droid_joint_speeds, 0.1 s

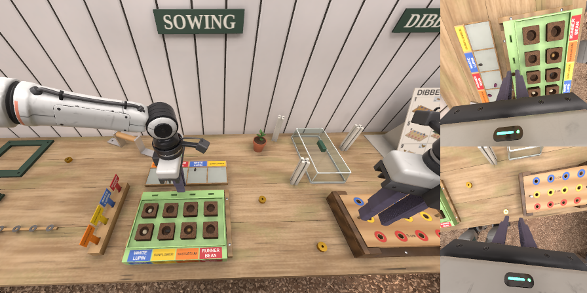R joints 98 85 -89 136 -83 96 67, 299 -330 195, 0 0 -100, -28 -96 0, 27. L joints 101 29 -117 102 95 -67 -18, 440 123 81, 0 0 -100, -100 -3 0, 10. Torso joints 391. Base. Head 0 46. Camera 150 0 561, 69 0 -72, 0 -100 0

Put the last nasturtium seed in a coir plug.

[0.00, -0.01, 0.00, 0.00, 0.00, 0.00, 0.01, 0.79, -0.02, -0.17, -0.03, 0.44, -0.21, 0.09, 0.65, 0.94, -0.001, 0.000, 0.000, 0.00, 0.00, 0.00]
